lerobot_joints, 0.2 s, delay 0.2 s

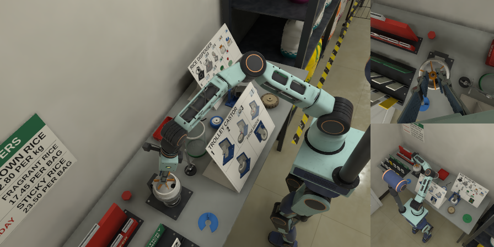R joints -6 59 71 80 -68 65 46, 516 454 1081, 25 21 -95, 57 -82 -3, 23. Torso joints 442. Base. Camera 62 763 2046, 42 -46 -78, -84 -53 -13
{"j1.pos": -5.9, "j2.pos": 59.3, "j3.pos": 71.1, "j4.pos": 79.7, "j5.pos": -68.5, "j6.pos": 64.8, "j7.pos": 46.3, "grip.pos": 16, "t1.pos": 441.7, "forward.pos": 0.0, "left.pos": 0.0, "turn_left.pos": 0.0}

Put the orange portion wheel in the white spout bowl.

{"j1.pos": -6.3, "j2.pos": 61.2, "j3.pos": 69.8, "j4.pos": 79.2, "j5.pos": -68.1, "j6.pos": 64.0, "j7.pos": 45.8, "grip.pos": 14, "t1.pos": 441.7, "forward.pos": -0.1, "left.pos": 0.0, "turn_left.pos": 0.0}
